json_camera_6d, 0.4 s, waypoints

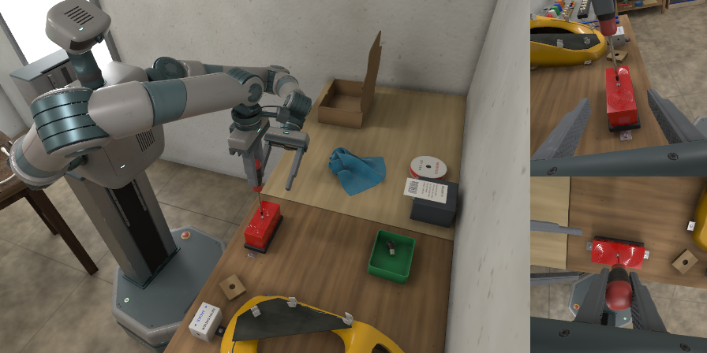R -23 1 955, 9 74 67, -40 65 -65, 29. L 24 17 1088, -30 93 -22, -91 -21 35, 85. Base. Camera 875, -9 -73 -67
{"right": {"position": [-0.023, 0.001, 0.955], "rotation": [0.914, 0.207, -0.349, -0.396, 0.646, -0.653], "gripper": 0.029}, "left": {"position": [0.024, 0.017, 1.088], "rotation": [-0.282, -0.307, -0.909, -0.911, -0.211, 0.354], "gripper": 0.085}, "base": [0.000, 0.000, 0.000]}

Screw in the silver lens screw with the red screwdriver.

{"right": {"position": [-0.023, 0.001, 0.956], "rotation": [0.712, -0.520, 0.472, 0.697, 0.435, -0.571], "gripper": 0.019}, "left": {"position": [0.024, 0.017, 1.089], "rotation": [-0.282, -0.307, -0.909, -0.911, -0.211, 0.354], "gripper": 0.085}, "base": [0.000, 0.000, 0.000]}
